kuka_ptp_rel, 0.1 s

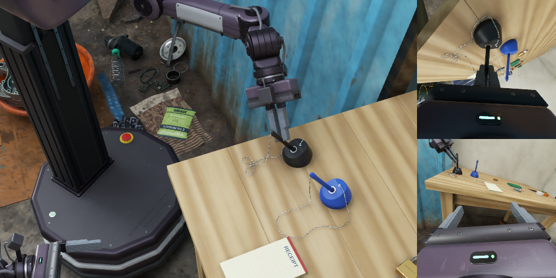R joints -10 61 -38 67 27 59 -139, 444 -396 38, 74 67 -7, 65 -68 34, 110. L joints 11 -5 5 88 -48 -51 -35, 605 66 86, 57 -50 -65, 82 34 46, 9. Torso joints 775. Camera 1032 -713 1223, -39 47 -79, 81 58 -5

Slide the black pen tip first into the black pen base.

R: PTP_REL {A1 -0.08, A2 0.02, A3 0.05, A4 0.03, A5 0.06, A6 0.01, A7 0.02}
L: PTP_REL {A1 -0.14, A2 0.00, A3 -0.03, A4 0.19, A5 -0.02, A6 -0.01, A7 0.04}
L: GRIP(39.6)
